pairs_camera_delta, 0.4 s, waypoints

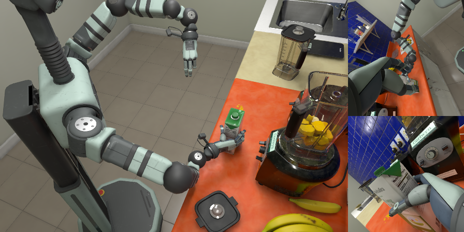R 240 57 1065, 35 -71 62, 94 22 -28, 77, tips 12 -5 105, 18 89 104, 3 80 105, -11 81 102. L 58 -185 1041, 8 73 68, 0 -68 73, 43, tips 12 -12 105, 20 -68 105, 5 -68 105, -8 -34 56. Camera 955, -6 -68 -73

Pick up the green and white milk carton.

R: position x=+0 y=+0 z=+0 grip=-3 thumb thumb_x=+0 thumb_y=+2 thumb_z=+1 index index_x=+0 index_y=-3 index_z=+1 middle middle_x=+0 middle_y=-3 middle_z=+0 ring ring_x=+0 ring_y=-3 ring_z=-1 | L: position x=+0 y=+0 z=+0 grip=+1 thumb thumb_x=+0 thumb_y=+0 thumb_z=+0 index index_x=+0 index_y=+0 index_z=+0 middle middle_x=+0 middle_y=+0 middle_z=+0 ring ring_x=+0 ring_y=+0 ring_z=+0
